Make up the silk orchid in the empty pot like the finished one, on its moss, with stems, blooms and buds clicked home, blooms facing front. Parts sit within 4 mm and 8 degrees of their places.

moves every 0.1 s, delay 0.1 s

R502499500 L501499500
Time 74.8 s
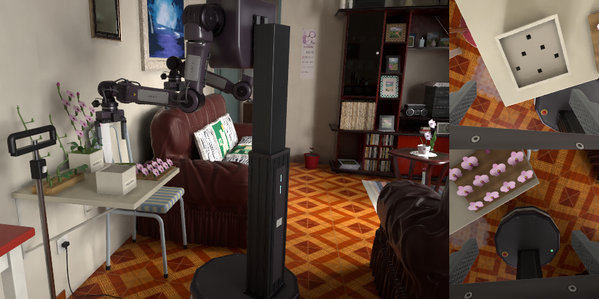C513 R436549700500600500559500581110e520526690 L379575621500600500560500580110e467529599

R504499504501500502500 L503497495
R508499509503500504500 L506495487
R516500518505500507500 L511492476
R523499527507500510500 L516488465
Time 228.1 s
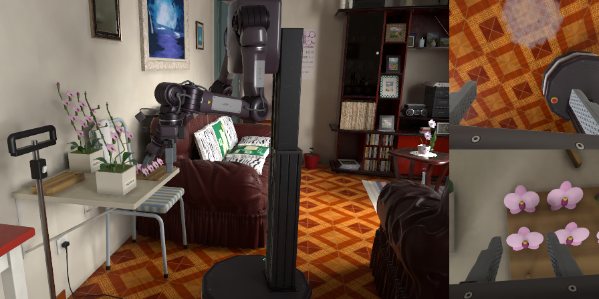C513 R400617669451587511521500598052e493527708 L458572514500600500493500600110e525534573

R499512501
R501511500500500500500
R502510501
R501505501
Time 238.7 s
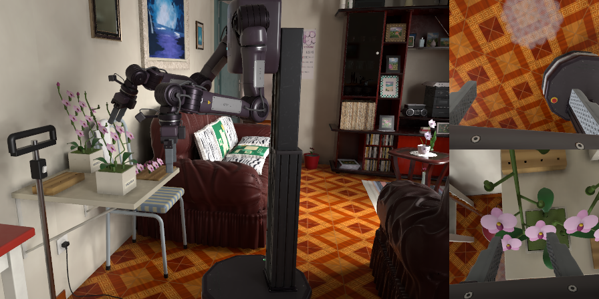C513 R388555616451587509520500598052e472520681 L458572514500600500493500600110e525534573

R522525544
R521526543
R520527542
R519528542
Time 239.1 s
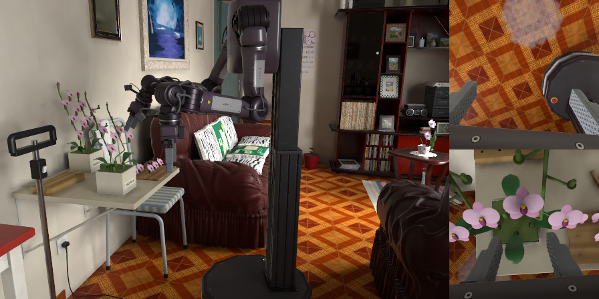C513 R397567635451587509520500598052e484526698 L458572514500600500493500600110e525534573

R518529543
R517530542
R516531542500501501500
R516532542
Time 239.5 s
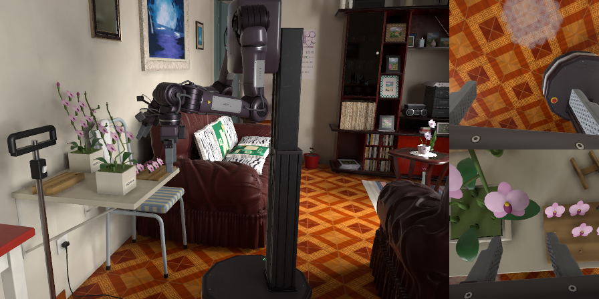C513 R404580654451587510520500598052e498527710 L458572514500600500493500600110e525534573

R515532541e524497520
R514533540
R511535539
R509537537
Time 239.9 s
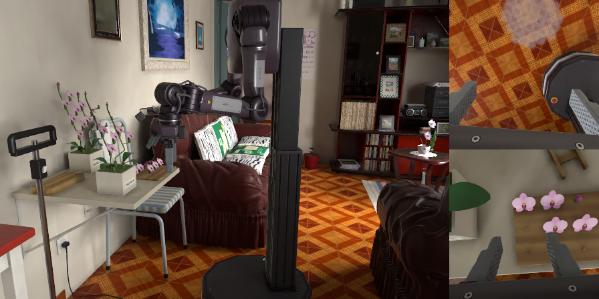C513 R410595672451587510521501598052e508526718 L458572514500600500493500600110e525534573

R505538533
R500537526
R495529516
R493518506
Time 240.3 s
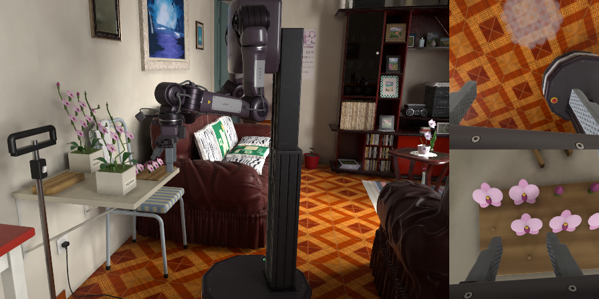C513 R410611683451587510521501598052e509526717 L458572514500600500493500600110e525534573

R496508501
R499502500
hold
hold
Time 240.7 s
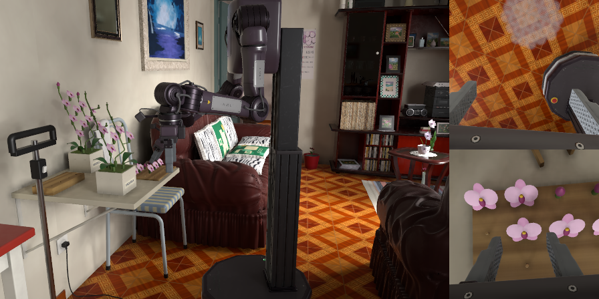C513 R408614683451587510521500598052e508527716 L458572514500600500493500600110e525534573

R501499500
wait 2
R500500499
hold
R501499499
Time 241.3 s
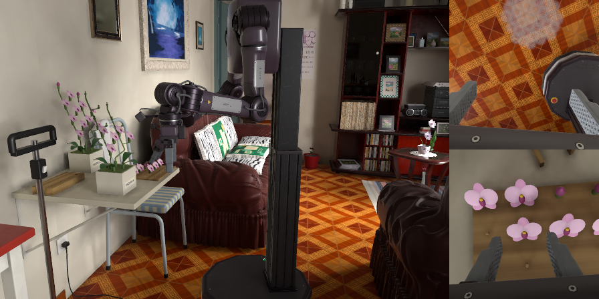C513 R408614683451587510521500598052e508527716 L458572514500600500493500600110e525534573

hold
hold
R495502502
R489506504
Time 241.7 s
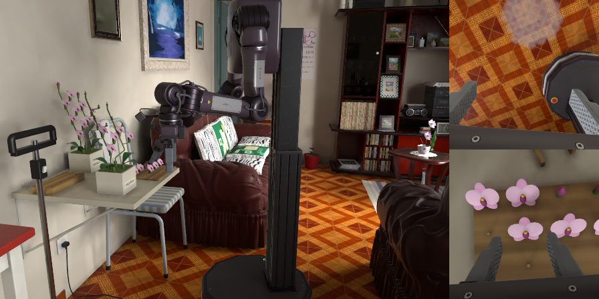C513 R408614683451587510521500598052e507527715 L458572514500600500493500600110e525534573

R487510503501500500500
R490514503
R494514502
R499512501
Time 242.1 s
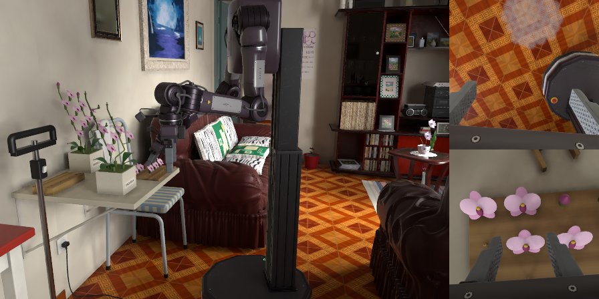C513 R403619684451587511521499598052e502528711 L458572514500600500493500600110e525534573

R501511500
R502509500
R501505501
hold
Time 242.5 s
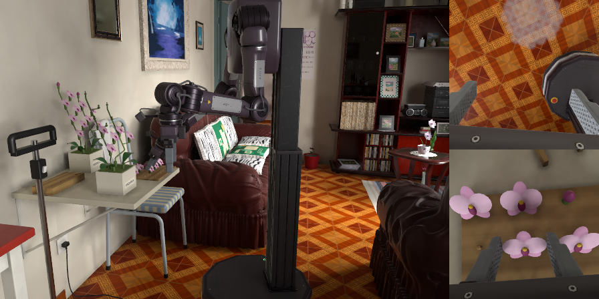C513 R403624684451587511521499598052e500528709 L458572514500600500493500600110e525534573

hold
R501499500500500500494
hold
hold
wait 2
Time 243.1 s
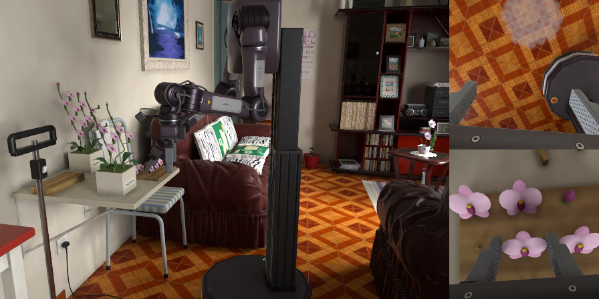C513 R403624684451587511520499598049e500528709 L458572514500600500493500600110e525534573

R501499500500500500494
hold
R501500500500500500494
hold
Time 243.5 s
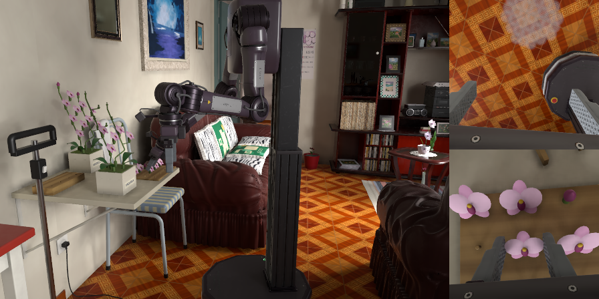C513 R403624684451587511520499598041e500528709 L458572514500600500493500600110e525534573

R501500500500500500494
hold
hold
R501500500500500500504
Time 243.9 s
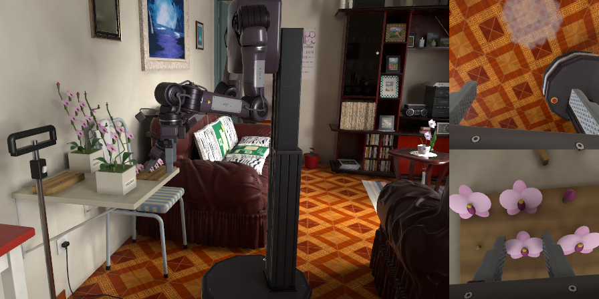C513 R403624684451587511521499598042e500528709 L458572514500600500493500600110e525534573

R501500500500500500504
R501500500499500500504
R501500500499500500504
R501500501500500500504
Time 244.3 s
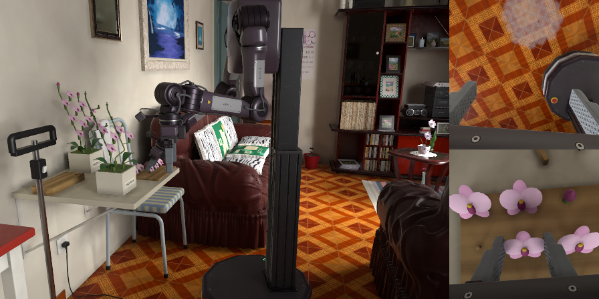C513 R403624684451586510521500598045e500528709 L458572514500600500493500600110e525534573

R501500501500500500504
hold
R501500500500500499504
hold
R501500500500500500500
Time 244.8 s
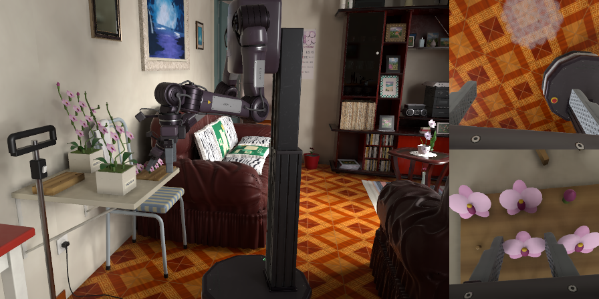C513 R403624684452587511521500598047e500528709 L458572514500600500493500600110e525534573

hold
R501498500500500500504
R500492500e499498505
R499482500e501497509
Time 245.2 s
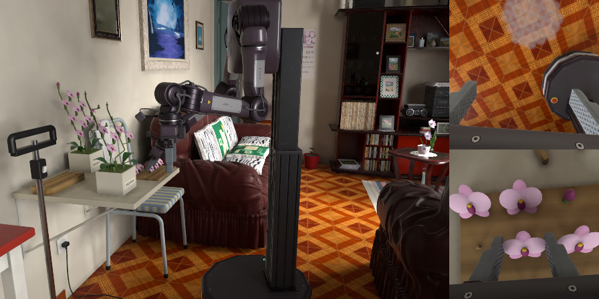C513 R403624684452587511521499598047e501528710 L458572514500600500493500600110e525534573

R498469498e505496511
R497459494e506496511
R495452490
R492449486
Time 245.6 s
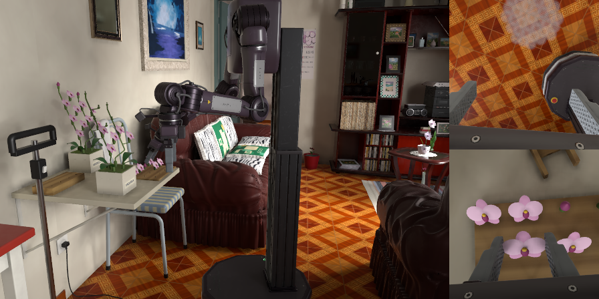C513 R402609682451587511521500598047e503526715 L458572514500600500493500600110e525534573

R490449484
R489450482
R489450481
R488450480
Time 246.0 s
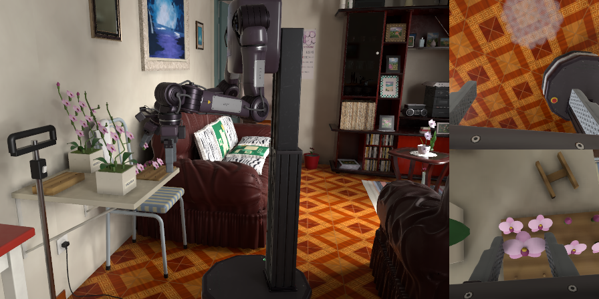C513 R397587675451587511521500598047e501527713 L458572514500600500493500600110e525534573

R488451478
R487452478
R487453476500499500500
R486455475
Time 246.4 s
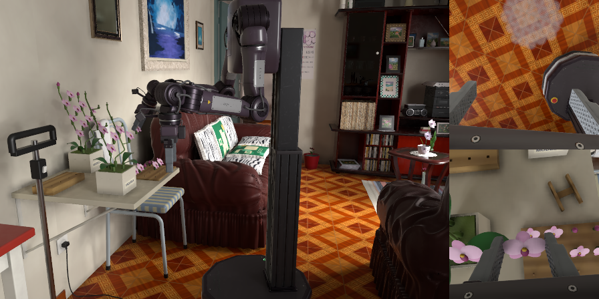C513 R391565665451587511520499598047e494528704 L458572514500600500493500600110e525534573

R485457474
R484463473
R486479476
R490496482
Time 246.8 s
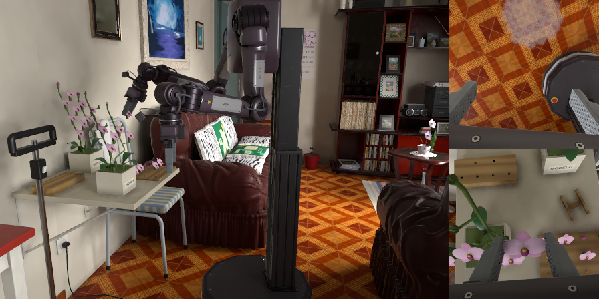C513 R384548653451587510520499598047e482525695 L458572514500600500493500600110e525534573

R495509491
R499515498
R502512502
R502504502
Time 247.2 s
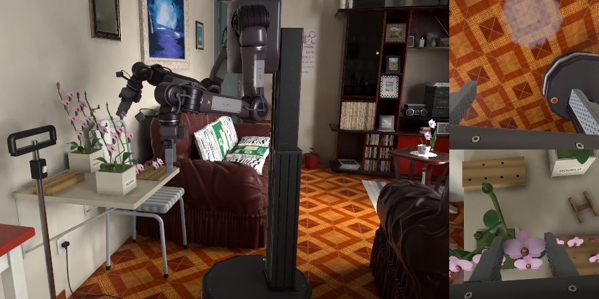C513 R382552649451587510520499598047e481525695 L458572514500600500493500600110e525534573

hold
hold
R501500501
R501501501
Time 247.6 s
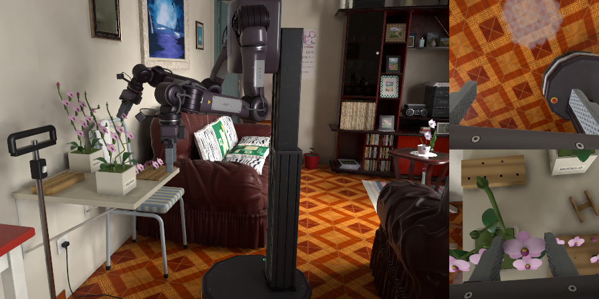C513 R382553649451587510520500598047e481525695 L458572514500600500493500600110e525534573

R501503501
R501504501
R501505501
R501505501
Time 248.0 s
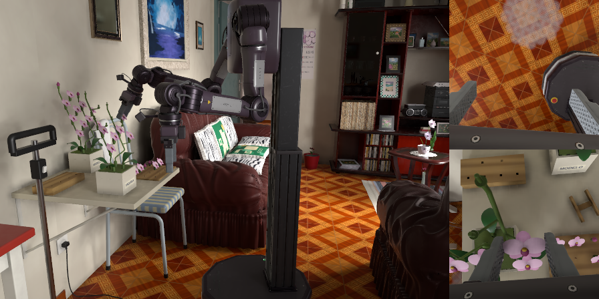C513 R382554650451587510520500598047e481525696 L458572514500600500493500600110e525534573

hold
R501504500
hold
hold
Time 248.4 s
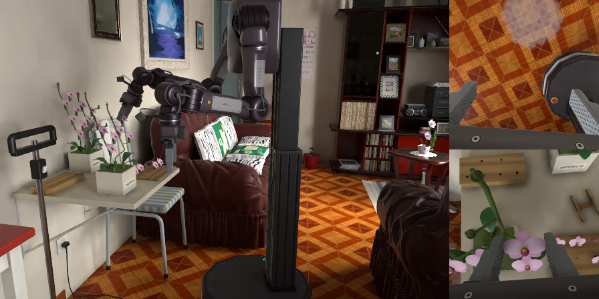C513 R382556649452587510520499598047e481525696 L458572514500600500493500600110e525534573

R501503501
R501508501
R500510501500500499500
R500513501
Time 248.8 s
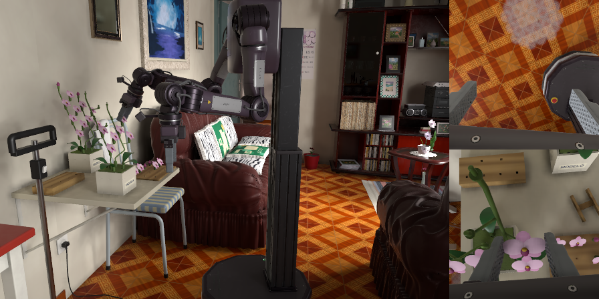C513 R382556650451586510520500598047e481525696 L459571514500600500493500600110e525534573

R500514501
R500513501
R500506501
R501499501500500499500
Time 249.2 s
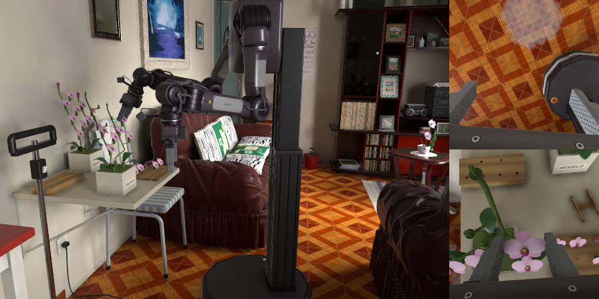C513 R382556650451587511520499598047e480525696 L459572514500600500493500600110e525534573

R502497501
hold
hold
hold
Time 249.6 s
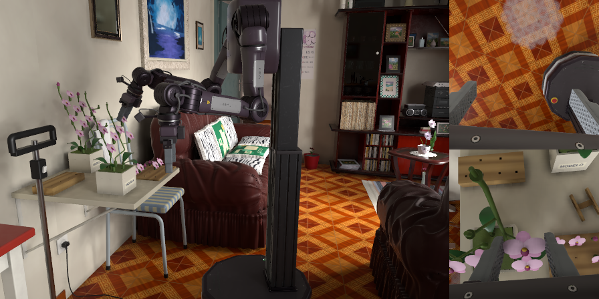C513 R382556649452587511520499598047e481525696 L458572514500600500493500600110e525534573

hold
hold
hold
hold
hold
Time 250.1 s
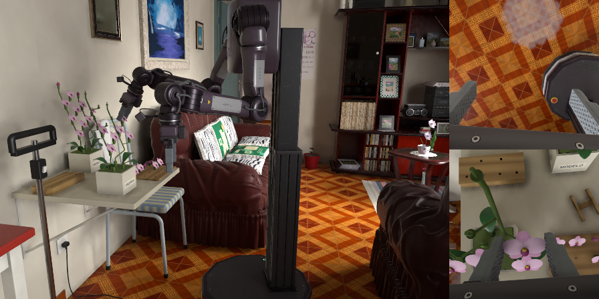C513 R382556650452587511520499598047e481525696 L458572514500600500493500600110e525534573

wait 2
R501503502
R501506502
R500507501
R500511501500499498500
R500514502
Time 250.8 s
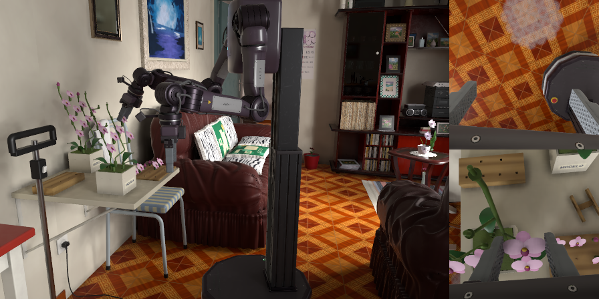C513 R382556650451586511520499598047e481525696 L459571514500600500493500600110e525534573

R500516502500500498492
R500517502
R500515502
R501506502500500499500
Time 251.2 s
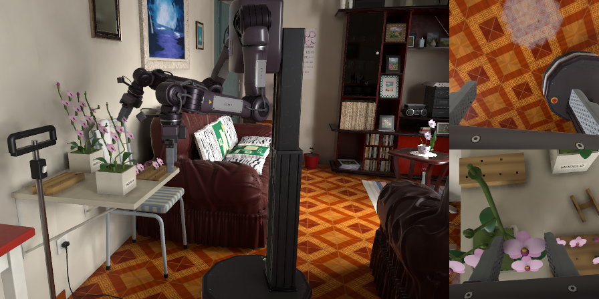C513 R382557650451587510520500598047e481525696 L459572514500600500493500600110e525534573

R502498502
R502496502500500500500
hold
hold
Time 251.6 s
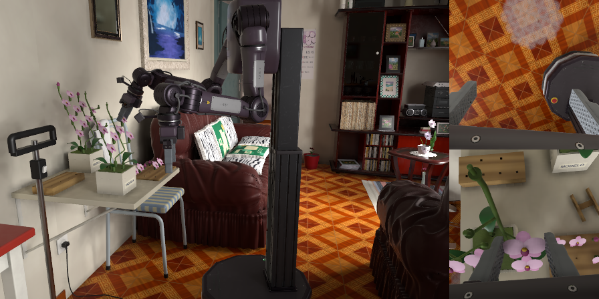C513 R382557650451587510520499598047e482525696 L458572514500600500493500600110e525534573

R502496501
hold
hold
R502499501
hold
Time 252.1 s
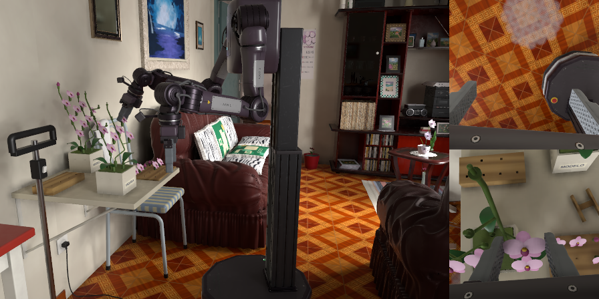C513 R382557650451587510520500598047e482525697 L458572514500600500493500600110e525534573

hold
hold
R501499501
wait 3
R501499501500500500510
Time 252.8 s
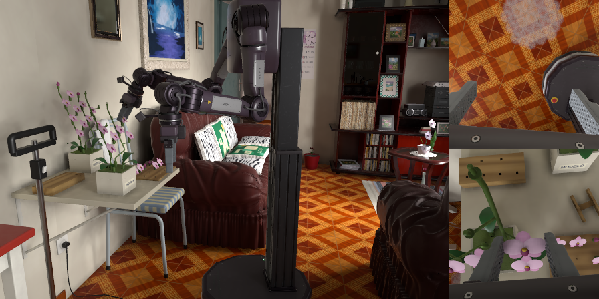C513 R382557650451587510520500598047e481525696 L458572514500600500493500600110e525534573

R502499501500500500505
hold
hold
R501500501
hold
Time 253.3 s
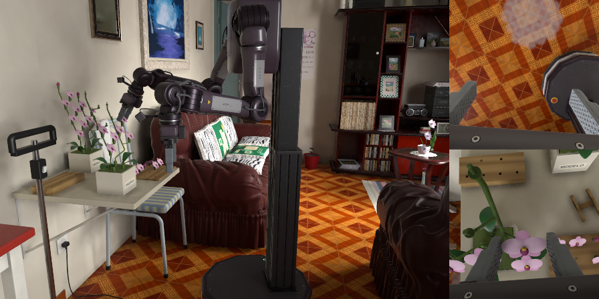C513 R382556650451587510520500598052e481525696 L458572514500600500493500600110e525534573

hold
hold
hold
R506490500
R510481500
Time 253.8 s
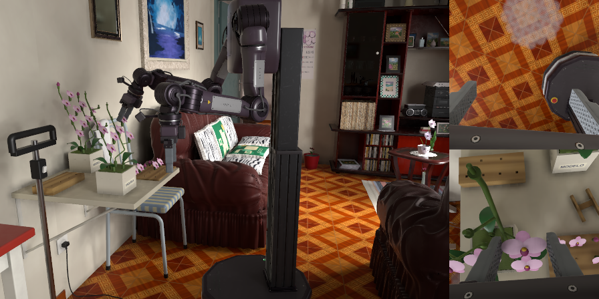C513 R382556650451587510520499598052e482525696 L458572514500600500493500600110e525534573

R514478500
R517481502
R521492511
R525505521
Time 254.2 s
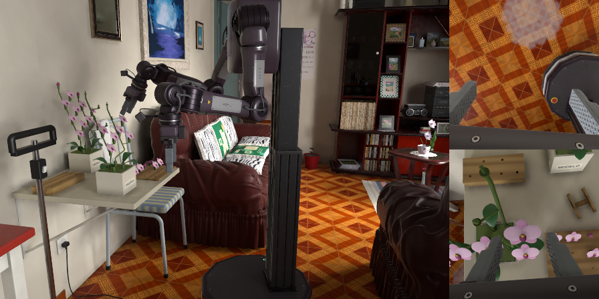C513 R388548650451587510519500598052e486527698 L458572514500600500493500600110e525534573

R526519528
R525529532
R523534533
R521535533
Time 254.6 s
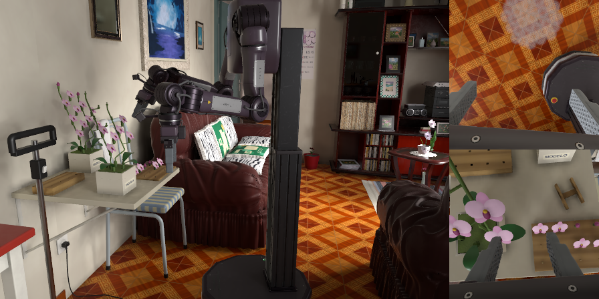C513 R399558662451587510520500598052e501529708 L458572514500600500493500600110e525534573

R520536531
R519538531500501500500
R517538531
R517539530
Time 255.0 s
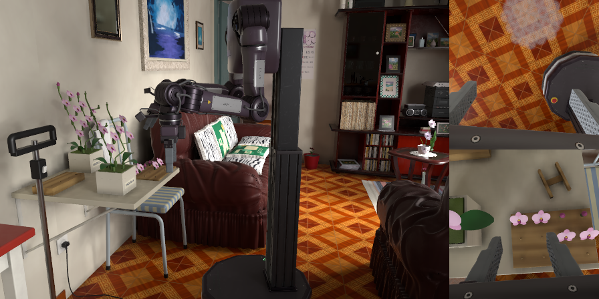C513 R407574676451587510520500598052e514527717 L458572514500600500493500600110e525534573

R515539530e516492515
R514540529e511492513
R511541528e508495509
R508542527e503498504
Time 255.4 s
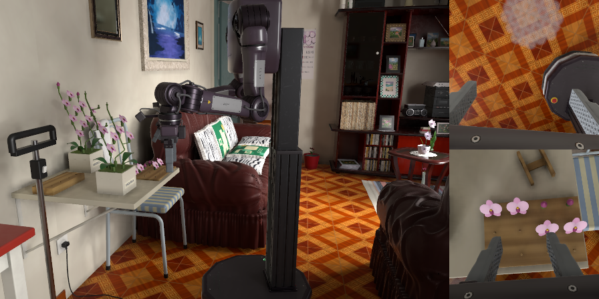C513 R414592689451587510521500598052e520523722 L458572514500600500493500600110e525534573

R503542523e497501499
R498539517e490503494
R494529510
R494518504
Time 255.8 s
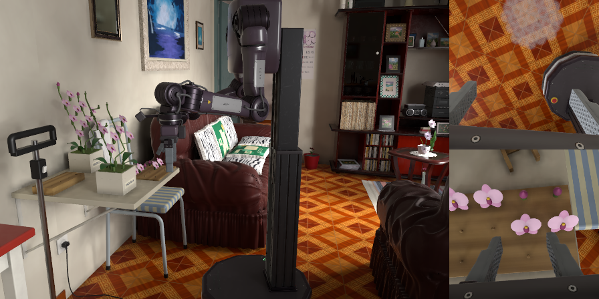C513 R414610698451587511521500598052e517524721 L458571514500600500493500600110e525534573

R497508501
hold
R501499499
hold
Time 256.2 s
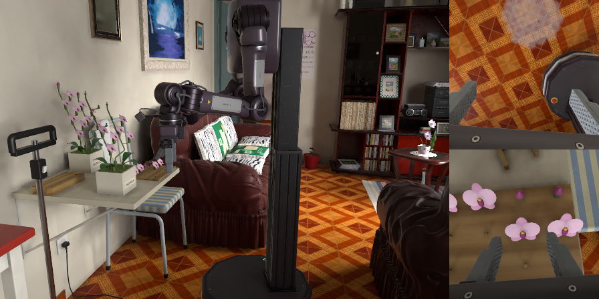C513 R412613699451587510521500598052e515525720 L458572514500600500493500600110e525534573

hold
hold
hold
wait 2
R494502500
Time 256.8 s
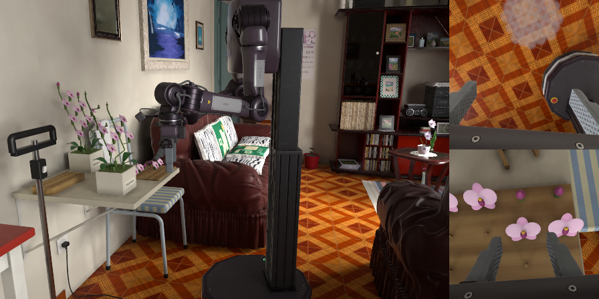C513 R412613699451587510521500598052e515525720 L458572514500600500493500600110e525534573

R488506501
R486511501
R489515502
R494514502
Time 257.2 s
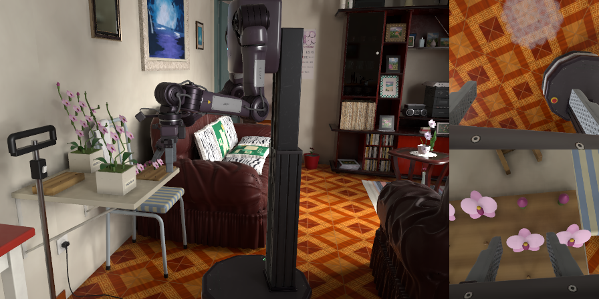C513 R406619699451587511521500598052e509527716 L458572514500600500493500600110e525534573

R499512501
R501511500
R501510499
R501506500
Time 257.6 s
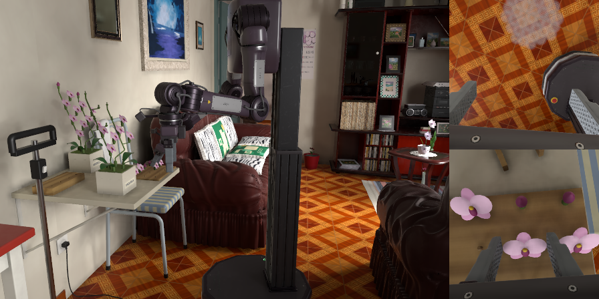C513 R406624699451587510521500598052e507527713 L458571514500600500493500600110e525534573

hold
hold
R501499500500500500494
hold
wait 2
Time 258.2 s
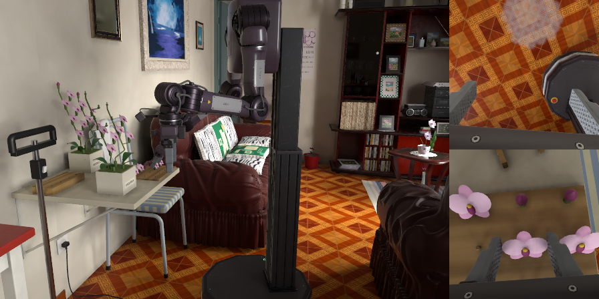C513 R406625699451587510521500598049e506528713 L458572514500600500493500600110e525534573

R500499500500500501494
hold
R501499500500500500494
hold
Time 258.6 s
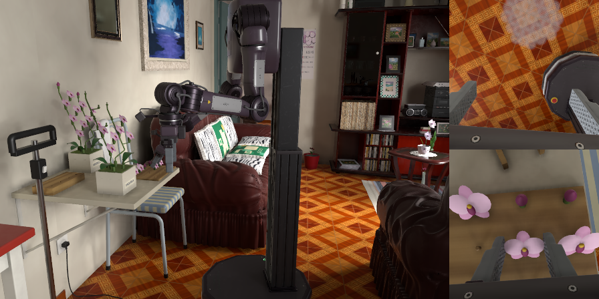C513 R406624699451586510521500598041e506528713 L458572514500600500493500600110e525534573

R501499500499500500494
hold
hold
hold
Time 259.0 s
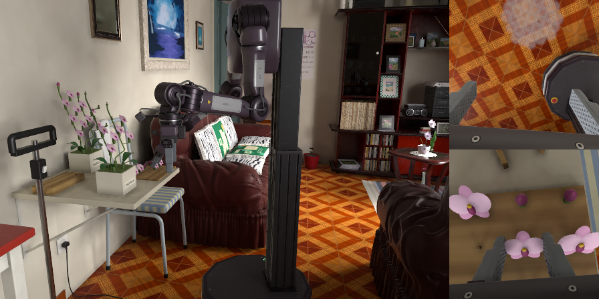C513 R406624699451587510521501598042e507528713 L458572514500600500493500600110e525534573

R501499500501500500504
R501499500501500500504
R500499500500500500504
hold
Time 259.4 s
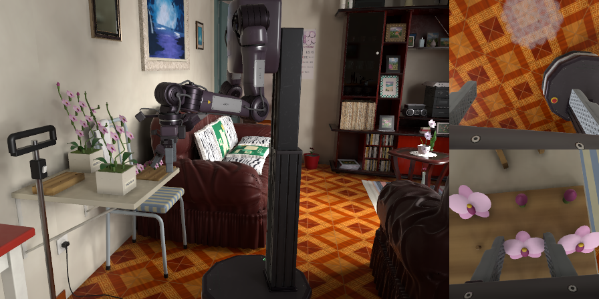C513 R406624699451587510520500598045e506528713 L458572514500600500493500600110e525534573

R501500501500500500504
hold
R501499500500500500504
hold
R501499500500500500504
hold
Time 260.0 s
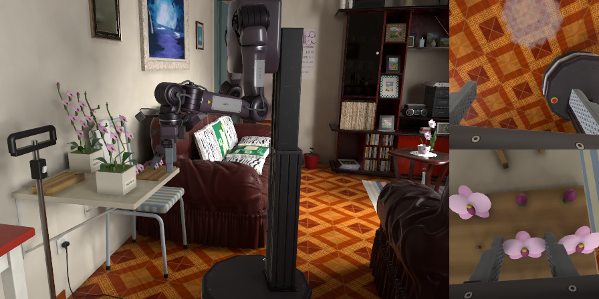C513 R406624699451587510520500598047e506528713 L458572514500600500493500600110e525534573

R501498500
R501492500
R501484499
R501473493
R502464486
